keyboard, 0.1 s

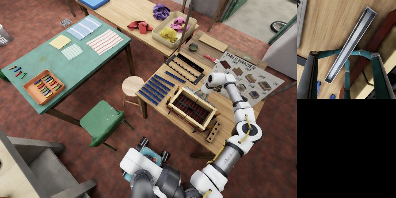R 424 957 436, 0 100 0, -70 0 -72, 32, tips 0 -27 198, 15 13 197, -15 13 197. Base. Camera 970, 0 91 41, 100 1 0

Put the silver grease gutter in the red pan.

> r17 w1 x15 thumb 0 -2 1 middle 0 -1 0
